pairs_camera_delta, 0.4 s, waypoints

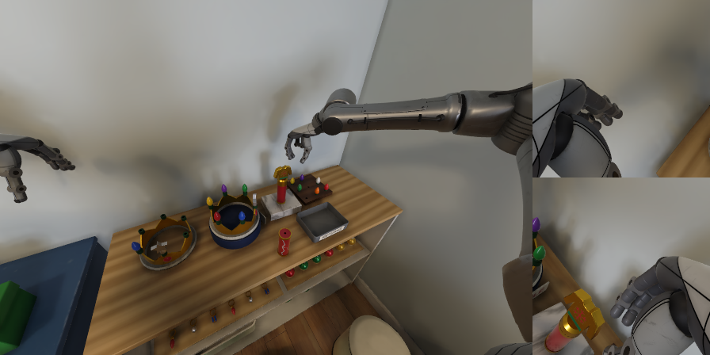R 115 -75 670, 0 79 61, -73 -42 54, 31, tips 15 27 134, 26 74 136, 7 74 135, -11 43 71. L -540 5 437, 0 80 61, 12 60 -79, 104, tips 9 10 133, 25 -112 135, 6 -113 135, -11 -113 131. Base. Camera 612, 0 -79 -61

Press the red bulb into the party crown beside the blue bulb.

R: position x=+127 y=-7 z=+75 rotation rx=-0.5 ry=+0.4 rz=-0.4 grip=+1 thumb thumb_x=+0 thumb_y=+0 thumb_z=+0 index index_x=+0 index_y=+0 index_z=+0 middle middle_x=+0 middle_y=+1 middle_z=+0 ring ring_x=+0 ring_y=+0 ring_z=-1 | L: position x=+0 y=+0 z=+0
